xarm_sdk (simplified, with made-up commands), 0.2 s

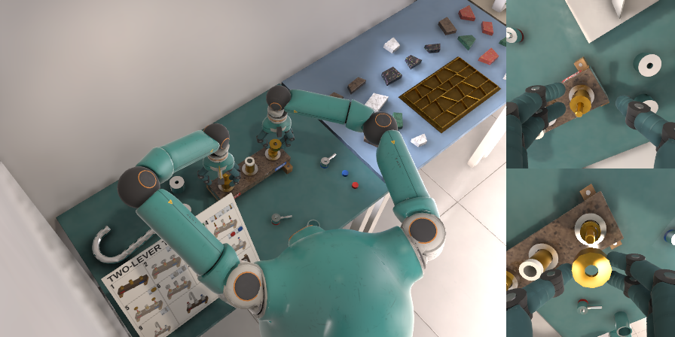R 546 -11 166, 0 0 -100, -8 -100 0, 33, tips 0 -26 145, 12 24 147, -12 24 146. L 442 196 192, 0 0 -100, 18 98 0, 53, tips 0 35 145, 12 -34 147, -12 -34 147. Base. Camera -348 316 1545, 51 -14 -85, -26 -97 1
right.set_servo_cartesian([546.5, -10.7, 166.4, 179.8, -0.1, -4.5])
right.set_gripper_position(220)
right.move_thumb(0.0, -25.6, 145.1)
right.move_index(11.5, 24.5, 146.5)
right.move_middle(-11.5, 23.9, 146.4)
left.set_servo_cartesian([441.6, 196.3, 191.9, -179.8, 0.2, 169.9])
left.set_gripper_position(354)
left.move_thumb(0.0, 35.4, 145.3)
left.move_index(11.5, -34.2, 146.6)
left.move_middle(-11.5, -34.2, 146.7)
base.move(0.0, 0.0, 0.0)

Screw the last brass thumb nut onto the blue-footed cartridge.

right.set_servo_cartesian([543.0, -9.7, 160.4, 179.8, -0.1, -4.6])
right.set_gripper_position(117)
right.move_thumb(0.0, -11.1, 140.8)
right.move_index(11.5, 12.4, 143.4)
right.move_middle(-11.5, 13.8, 143.4)
left.set_servo_cartesian([441.8, 196.2, 191.6, -179.8, 0.2, 169.9])
left.set_gripper_position(357)
left.move_thumb(0.0, 35.3, 145.3)
left.move_index(11.5, -34.0, 146.6)
left.move_middle(-11.5, -34.8, 146.7)
base.move(0.1, 0.0, 0.0)
